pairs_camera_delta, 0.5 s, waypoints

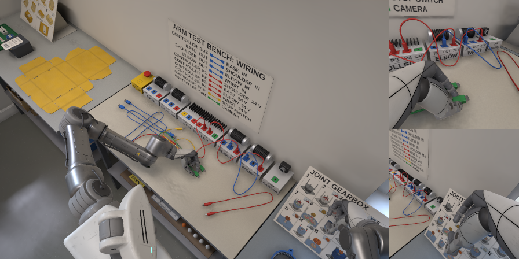R 419 284 963, -32 47 82, 37 -74 57, 10, tips 17 32 122, 18 70 124, 7 47 81, -11 43 71. L 2 195 1417, 34 87 35, -78 47 -41, 2, tips 16 -37 134, 17 -63 135, 7 -47 77, -11 -43 69. Base. Camera 2058, 0 -61 -79

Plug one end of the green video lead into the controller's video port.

R: position x=+0 y=+0 z=+0 rotation rx=-0.1 ry=+0.0 rz=+0.0 grip=-1 thumb thumb_x=+0 thumb_y=+0 thumb_z=+0 index index_x=+0 index_y=+0 index_z=+0 middle middle_x=+0 middle_y=+0 middle_z=-1 ring ring_x=+0 ring_y=+0 ring_z=+0 | L: position x=-2 y=-19 z=-21 grip=-2 thumb thumb_x=+1 thumb_y=-16 thumb_z=-5 index index_x=+3 index_y=+15 index_z=-6 middle middle_x=+0 middle_y=+0 middle_z=-6 ring ring_x=+0 ring_y=-1 ring_z=-6 | base forward=+0 left=+0 turn_left=+0.0
